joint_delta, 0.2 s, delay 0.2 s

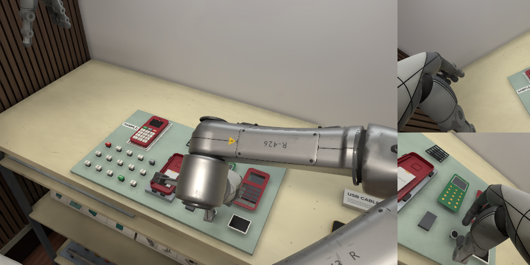R joints 111 76 -100 140 -112 74 -78, 450 -209 41, 0 0 -100, 98 -18 0, 10, tips 17 32 122, 18 69 124, 7 47 80, -11 44 72. L joints 87 68 -34 113 83 -108 60, 594 261 324, 0 0 -100, -100 0 0, 104, tips 9 10 133, 25 -112 135, 7 -113 135, -11 -113 131. Torso joints 554. Camera 25 -299 628, 73 23 -65, 32 -95 2

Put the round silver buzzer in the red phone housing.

R484486497504479504520501t500500500i500500500m500500500r500500499 L500500500501500500500500
